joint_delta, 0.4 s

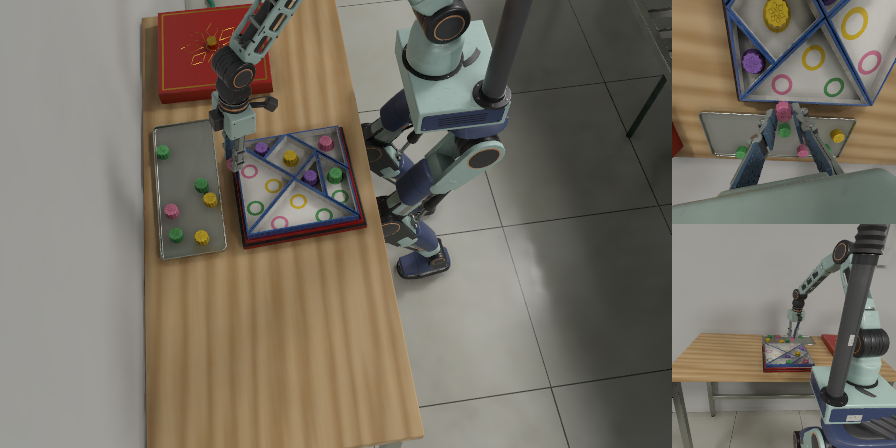R joints -9 31 15 102 -12 39 7, 533 185 91, 14 6 -99, -37 93 0, 28. Torso joints 311. Base. Camera 420 1099 1378, -6 -48 -88, -99 15 -1

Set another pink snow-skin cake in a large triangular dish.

R481471485563503469555499 B500500500
